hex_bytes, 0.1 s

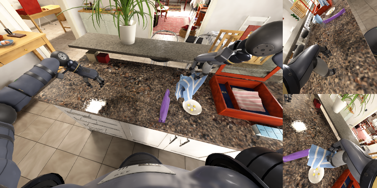R 246 291 331, 0 100 0, -39 0 92, 0, tips 15 40 122, 23 56 124, 6 56 124, -10 43 56, -22 41 51. L -297 454 427, 0 100 0, -99 0 -12, 48, tips 15 -15 124, 24 -78 125, 6 -78 125, -10 -40 66, -21 -39 60. Base. Head -6 52. Camera 547, 0 78 62, 100 0 0

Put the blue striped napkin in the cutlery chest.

76179B7FA7FB80D86BFFF8008008008008008008008008008008008008008008008008008008008008007F6800800800800800800800800800800800800800800800800800800800800
